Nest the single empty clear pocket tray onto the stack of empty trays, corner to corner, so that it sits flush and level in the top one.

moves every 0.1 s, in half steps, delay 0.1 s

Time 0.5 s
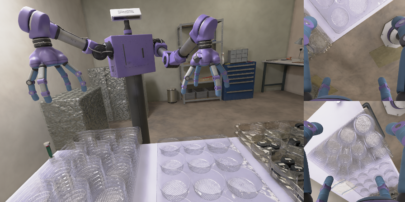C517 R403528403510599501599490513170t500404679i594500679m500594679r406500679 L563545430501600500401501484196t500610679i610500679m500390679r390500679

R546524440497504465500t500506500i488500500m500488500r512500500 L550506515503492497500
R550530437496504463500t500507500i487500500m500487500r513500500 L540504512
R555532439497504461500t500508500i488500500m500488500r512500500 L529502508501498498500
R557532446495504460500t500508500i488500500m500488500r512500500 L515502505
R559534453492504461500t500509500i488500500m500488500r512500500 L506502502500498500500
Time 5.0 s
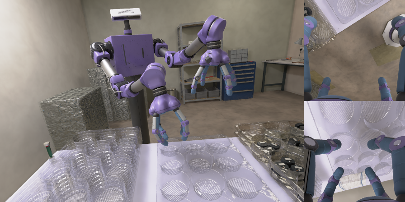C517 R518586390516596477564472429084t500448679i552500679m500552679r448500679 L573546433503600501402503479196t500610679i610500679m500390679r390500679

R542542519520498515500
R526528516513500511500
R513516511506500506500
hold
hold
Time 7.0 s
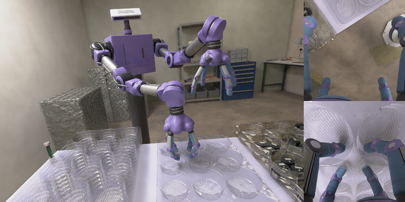C517 R524606394507599487566485427059t500461679i540500679m500540679r460500679 L573546433502600501402503479196t500610679i610500679m500390679r390500679

Rt500499500i496500500m500496500r504500500
Ri496500500m500496500r504500500
Ri496500500m500496500r504500500
Rt500502500i499500500m500499500r501500500
Rt500506498i494500497m500494497r506500497
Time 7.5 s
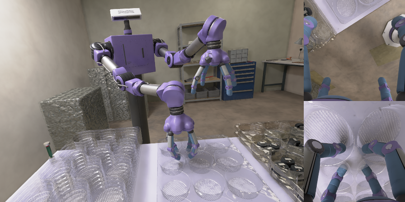C517 R524606394508599487566485427055t500462679i536500679m500537679r463500679 L573546433502600501402503479196t500610679i610500679m500390679r390500679

Rt500510497i489500495m500488495r512500495
Rt500510496i486500494m500486494r515500494
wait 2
R500488500
R500474500498500499500
R500454500497500497500
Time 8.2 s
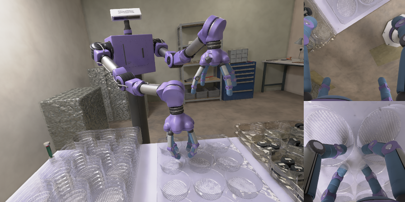C517 R524604394507599487566485427052t500464678i535500678m500536678r464500678 L573546433502600501402503479196t500610679i610500679m500390679r390500679

R500436500497500497500
R501412498496500499500m500485494
R502398501
R502400501
R501414498
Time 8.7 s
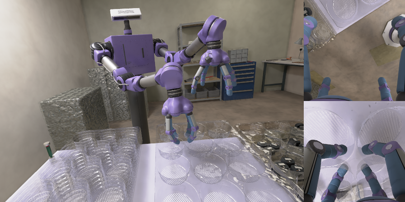C517 R524582394509599485566483427052t500465678i535501678m500536679r464501679 L573546433502600501402503479196t500610679i610500679m500390679r390500679

R499436497498500499500
R501458498
R501478498
hold
Rm500484493r514499494
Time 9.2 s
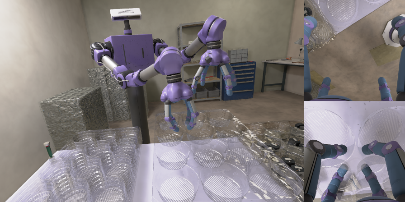C517 R524573394509599486566484427052t500465678i535501678m500536679r464501679 L573546433502600501402503479196t500610679i610500679m500390679r390500679

R500498500496500499500
R500498500
hold
hold
R500498500496500499500
hold
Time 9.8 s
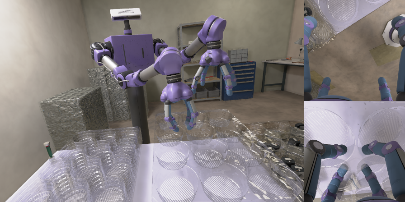C517 R524573394509598485566483427052t500465678i535501678m500536679r464501679 L573546433502600501402503479196t500610679i610500679m500390679r390500679

hold
R487498502
R471498503t500507497m501484492r514500493
R449498506
R429498509
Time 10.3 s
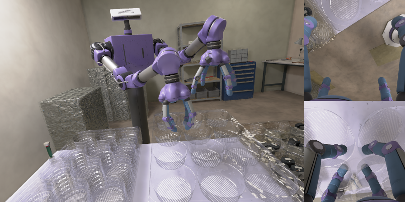C517 R520573394509598484566482427052t500465678i535501678m500536679r464501679 L573546433502600501402503479196t500610679i610500679m500390679r390500679

R409500513
R394500512
R390498512498498499500
R389498514
R389498514
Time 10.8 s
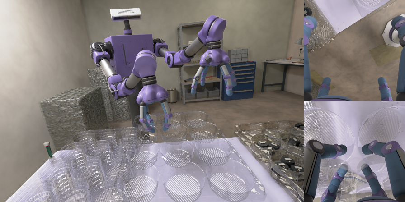C517 R494573397510598484567481428052t500465677i535500678m500536679r465501678 L573546433502600501402502479196t500610679i610500679m500390679r390500679

R390500512t500507498i488501495m500484492r514500494
R390498512498500499500
R389498514
R389498514
R388500512
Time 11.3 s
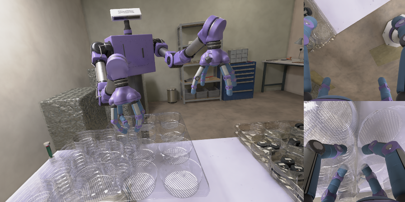C517 R464573401510598483567481428052t500465678i535500678m500536679r465501678 L573546433502600501402502479196t500610679i610500679m500390679r390500679

R388498512500498500500
R389498514
R398498513
R407500512499500497500
R414502510
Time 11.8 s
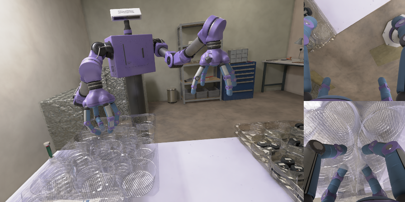C517 R436573404510598483568481429052t500465678i535501678m500536679r465501678 L573546433502600501402502479196t500610679i610500679m500390679r390500679

R418506509
R434510507
R456512504
R478510501
R492506499
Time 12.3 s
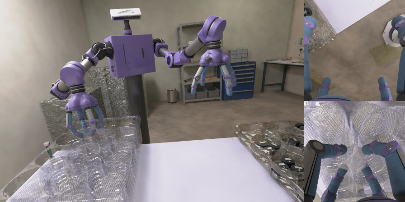C517 R419576406510598484568481429052t500465678i535501678m500536679r465501678 L573546433502600501402503479196t500610679i610500679m500390679r390500679

R498500499
Rt500506498m500483492
hold
hold
R508492496
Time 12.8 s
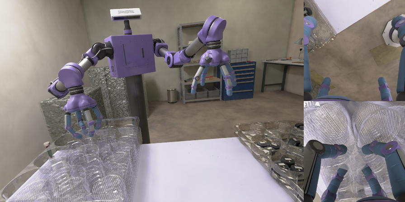C517 R418576406510598484568481429052t500465678i535501678m500536679r465501678 L573546433502600501402503479196t500610679i610500679m500390679r390500679

R520486492
R541480487498498499500
R558480484
R573486485
R580494490496498499500
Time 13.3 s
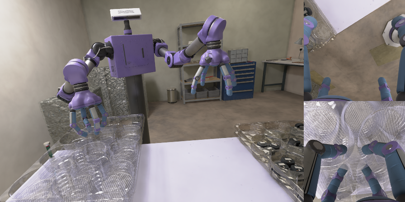C517 R430573403511598484568481430052t500465678i535501678m500536679r465501678 L573546433502600501402503479196t500610679i610500679m500390679r390500679

R583498493
R583498493496498501500
R581496492497496501500
R579496492498496499500
R579498492
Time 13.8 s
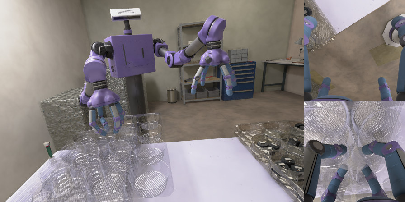C517 R452573401511598485571482432052t500465678i535501678m500536679r465501678 L573546433502600501402503479196t500610679i610500679m500390679r390500679

R579498494496498499500
R579498494496496499500
R577498491496496499500i489500496m501482491
R577498491496496499500
R578498489
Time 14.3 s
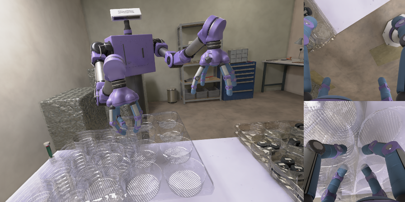C517 R473573398511598485573482434052t500465678i535501678m500536679r465501678 L573546433502600501402503479196t500610679i610500679m500390679r390500679

R578500489496498499500
R578500489496496499500
R577500487
R577500487495498496500
R577502487495498496500
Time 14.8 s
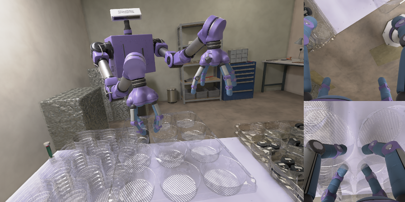C517 R494574395511598485574482436052t500464678i535500678m500536679r465501678 L573546433502600501402503479196t500610679i610500679m500390679r390500679

R577502485497496497500
R577502485
R577502485
R575500486494498498500
R569500486
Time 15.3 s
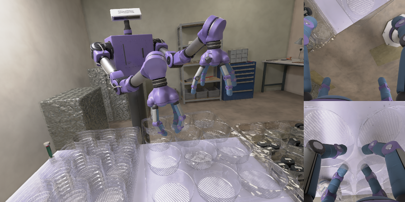C517 R515575392511598486576482437052t500464678i535500678m500536679r465501678 L573546433502600501402503479196t500610679i610500679m500390679r390500679

R551500488495498496500
R532500492
R514500496497500497500
hold
hold
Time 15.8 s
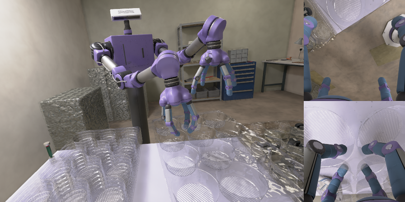C517 R523575390512598485576481438052t500464678i535500678m500536679r465501678 L573546433502600501402503479196t500610679i610500679m500390679r390500679

hold
hold
hold
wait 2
R486494491497494497500
R473492480497488497500
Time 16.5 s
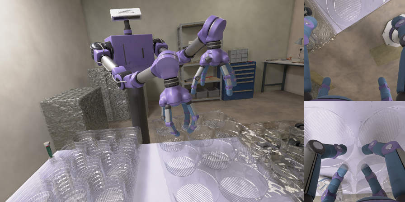C517 R523575390513598485577481439052t500464678i535500678m500536679r465501678 L573546433502600501402503479196t500610679i610500679m500390679r390500679

R462488463496484499500
R458480451494480498500
R448474442494476498500
R442470442494474498500
R438462442494476498500
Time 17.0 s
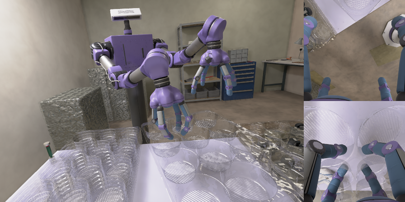C517 R511571378516598486586479454052t500464678i535500678m500536679r465501678 L573546433502600501402503479196t500610679i610500679m500390679r390500679

R436454446495476496500
R436448452495478496500
R442444461494482498500
R453438471496486499500
R465436479497492497500
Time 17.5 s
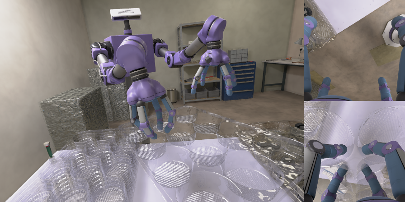C517 R495558366519597486594478473052t500464678i535500678m500536679r465501678 L573546433502600501402503479196t500610679i610500679m500390679r390500679

R476434483497496497500
R487436489
R492450493
R494466494
R495482496
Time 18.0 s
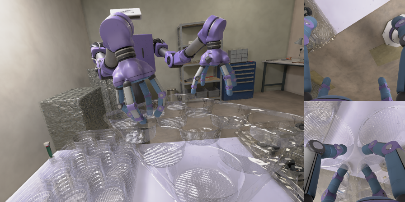C517 R490543362520597487594477476052t500464678i535500678m500535678r465501678 L573546433502600501402503479196t500610679i610500679m500390679r390500679

hold
hold
hold
hold
hold
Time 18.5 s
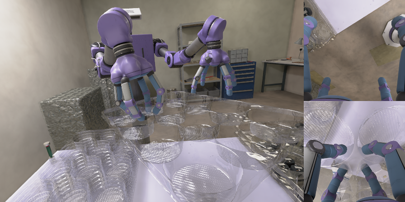C517 R490542362520597487594477476052t500464678i535500678m500535678r465501678 L573546433502600501402503479196t500610679i610500679m500390679r390500679

hold
hold
hold
hold
hold
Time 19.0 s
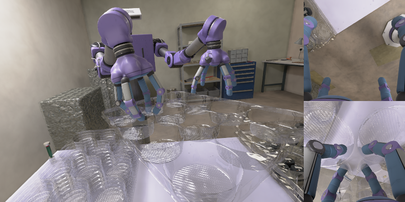C517 R490542362520597487594477476052t500464678i535500678m500535678r465501678 L573546433502600501402503479196t500610679i610500679m500390679r390500679

hold
hold
hold
hold
hold
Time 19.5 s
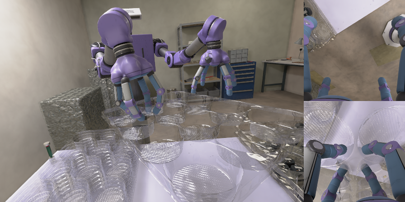C517 R490542362520597487594477476052t500464678i535500678m500535678r465501678 L573546433502600501402503479196t500610679i610500679m500390679r390500679

hold
hold
hold
hold
hold
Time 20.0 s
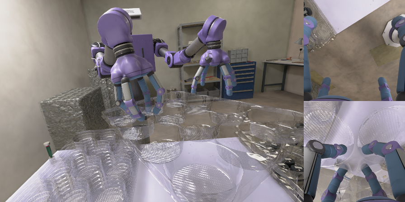C517 R490542362520597487594477476052t500464678i535500678m500535678r465501678 L573546433502600501402503479196t500610679i610500679m500390679r390500679

hold
hold
hold
hold
hold
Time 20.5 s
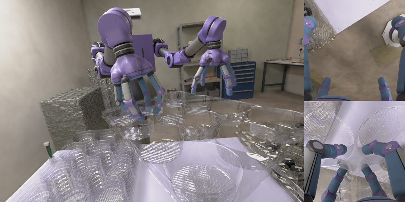C517 R490542362520597487594477476052t500464678i535500678m500535678r465501678 L573546433502600501402503479196t500610679i610500679m500390679r390500679

hold
hold
hold
hold
hold
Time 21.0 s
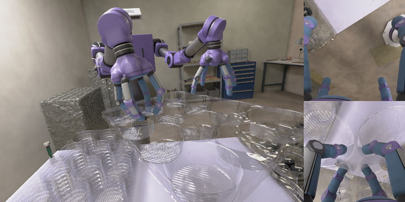C517 R490542362520597487594477476052t500464678i535500678m500535678r465501678 L573546433502600501402503479196t500610679i610500679m500390679r390500679

hold
hold
hold
hold
hold
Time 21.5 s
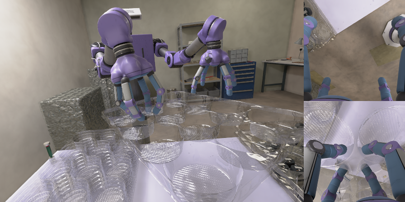C517 R490542362520597487594477476052t500464678i535500678m500535678r465501678 L573546433502600501402503479196t500610679i610500679m500390679r390500679

hold
R505498504502502494500
R509500510506504489500
R512506515509506486500
R513510517510506484500
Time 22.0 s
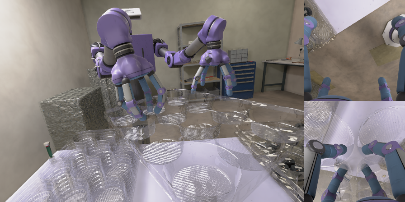C517 R491543364525596491592474472052t500464678i535500678m500535678r465501678 L573546433502600501402503479196t500610679i610500679m500390679r390500679

R512510519512506483500
R514506520514508479500
R513504517514510477500
R513504517514510477500
R514500515516510478500
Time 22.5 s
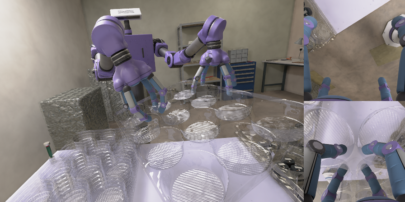C517 R496545370540592501584464460052t500464678i535501678m500535678r465500678 L573546433502600501402503479196t500610679i610500679m500390679r390500679

R514496514517510476500
R511494510517510474500
R509494510518510472500
R508492507518512472500t500506498i489499496
R507492505520512473500
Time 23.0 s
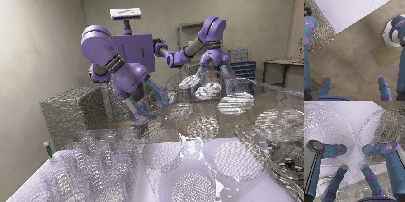C517 R500543373559580511571456445052t500464678i535501678m499535678r464500678 L573546433502600501402503479196t500610679i610500679m500390679r390500679

R505490504521512471500
R502490501519512471500
R498490499519512471500
R497490497521514471500
R494492494521514471500i490498496m503484492r514503494
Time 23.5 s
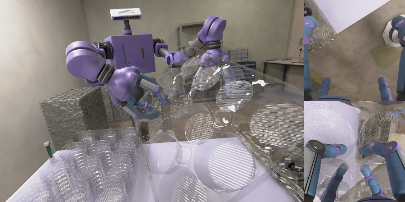C517 R501540373578560518552454428052t500464678i534501678m498535678r464499678 L573546433502600501402503479196t500610679i610500679m500390679r390500679

R492494493521512471500
R492494493521512471500
R494496494519512471500
R494498494518512472500i490497496m505485493r514504494
R494498492518514472500
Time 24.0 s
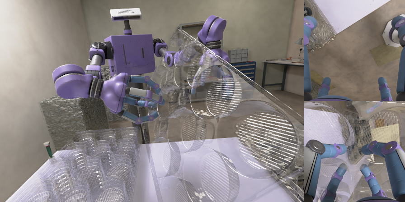C517 R499538372592534518532461414051t500463679i534500678m498534678r464498678 L573546433502600501402503479196t500610679i610500679m500390679r390500679

R498498493517512474500
R501498492517512474500
R505498491517512474500
R506500494517512476500
R508498494516510478500t500508497r514506494
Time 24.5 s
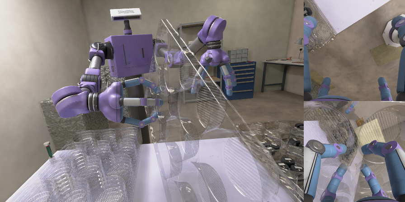C517 R500537369599510511514473405051t500463679i535500678m499534677r464498678 L573546433502600501402503479196t500610679i610500679m500390679r390500679

R513496494514510479500
R515496493514510479500
R517496495511508481500
R518494496510508482500
R520496498510508484500
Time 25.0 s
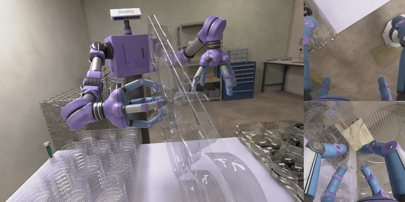C517 R504536367600492503502486401051t500463679i535499678m499534677r465499678 L573546433502600501402503479196t500610679i610500679m500390679r390500679

R523498500509506486500i489497496m505486494
R525498502506506489500
R531502509502504494500
R535504514
R539502516
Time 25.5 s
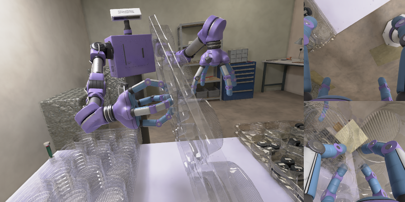C517 R512536368599485498497493400051t500463679i535499679m500534677r465499678 L573546433502600501402503479196t500610679i610500679m500390679r390500679

R538502518
R536504517r512505495
R535504514
R530502512
R520502509
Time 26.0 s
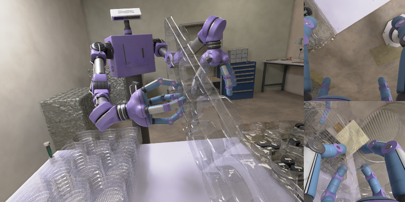C517 R521537373599485498497492400051t500463679i535499679m500534677r465499678 L573546433502600501402503479196t500610679i610500679m500390679r390500679

R509500505
hold
R500498500
hold
R499498502t500509497i487498495m504487495r512505496 Lt500494500i494500500m500506500r506500500
R495494507498498499500 L495504496495500502500t500488500i488500500m500512500r512500500
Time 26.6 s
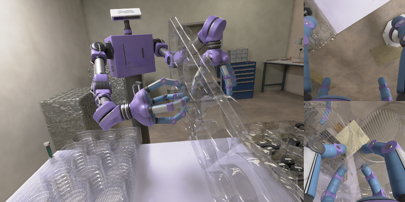C517 R523537373599485498497492400051t500463679i535499679m500534677r465499678 L573546433502600501402503479196t500608679i608500679m500392679r392500679

R492490512497496501500 L491510490492500504500t500489500i488500500m500512500r512500500
R490484522499494502500 L488518485489498507500t500491500i489500500m500511500r511500500
R488480530500494500500 L484522484487498508500t500494500i489500500m500511500r511500500
R486480533500494500500 L484522484482498509500t500495500i489500500m500511500r511500500
R485478531500492500500 L481522481481498510500t500495500i489500500m500511500r511500500
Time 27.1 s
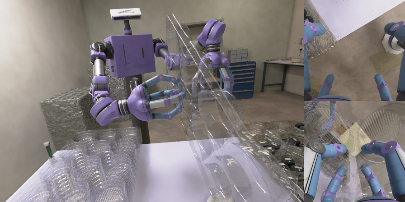C517 R520533379599487502501494400051t500463679i535499679m500534677r465500678 L569550429496599490403494478163t500593679i589500679m500411679r411500679

R484478528500492500500 L483522481481498510500t500493500i489500500m500511500r511500500
R484478526500490500500 L483522481479498512500t500492500i489500500m500511500r511500500
R484476526501490498500 L483524483477498511500t500491500i488500500m500512500r512500500
R484476526503490499500 L485524482476496513500t500491500i488500500m500512500r512500500
R483476524502490501500 L483524481476496515500t500491500i489500500m500511500r511500500
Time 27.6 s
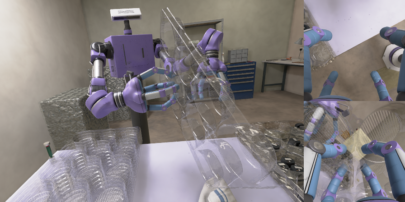C517 R515527387599487510509497400051t500463679i535499679m500534678r465500678 L564556423487595471405480478133t500581679i572500679m500428679r428500679

R482474521500490500500 L483524481476498515500t500491500i495500500m500505500r505500500
R482470521500488500500 L484524484475498512500t500491500i496500500m500504500r504500500
R484470522502488501500 L484524484474496514500t500490500
R485470518502488501500t500509496m504487495 L483524483474496514500t500494499i487500498m500513498r513500498
R486470516502488501500 L483524481474498514500t500496500i499500500m500501500r501500500
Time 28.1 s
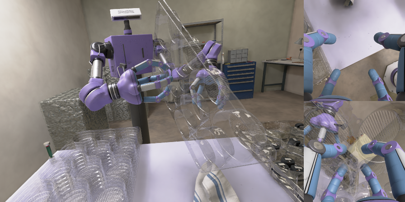C517 R511520393597488519519501402051t500463679i535499679m500534678r465500678 L559562418476583450409463482110t500567679i563500679m500437679r437500679

R486468516502490501500 L483524481474498514500t500498500
R486466516502490501500 L483524481474498514500
R486466516502488501500 L483526483476496515500
R486464514503488499500 L483526483476496515500
R487464512503490499500 L483524481476498513500
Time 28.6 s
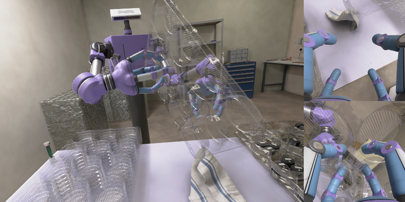C517 R507512397595489528529505404051t500464679i535499679m500535678r465500678 L554568412468566432415448490110t500565679i564500679m500436679r436500679

R487464512502490501500 L483524481476498513500
R489462513500490500500 L481524481479496512500
R492460512500490500500 L481526483480496510500
R492460512502490501500t500509496i487497494m504487495r512503496 L481524483481498510500
R492462512502490501500 L483526483484498509500
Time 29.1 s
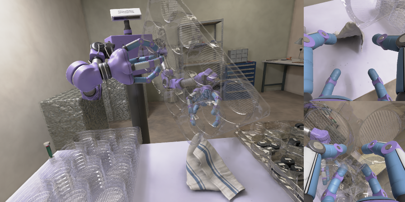C517 R503502401593490536537509408051t500464679i535499679m500535678r465500678 L549574407463548420421438499110t500565679i564500679m500436679r436500679

R492460512501492498500 L483524481485498507500
R492462512501492498500 L481524481487498506500
R493460513501494498500 L481524481490498505500
R493460513501494498500 L481522481
R494468511501494498500 L484518484497500501500
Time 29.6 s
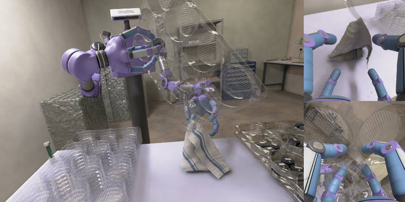C517 R501491404590489542543512410051t500464679i535500678m500535678r465500678 L544580401462538415424435504110t500565679i564500679m500436679r436500679

R495476507 L489512488
R499486504498498499500 L493508495
hold
L500500500
R500500500499500497500
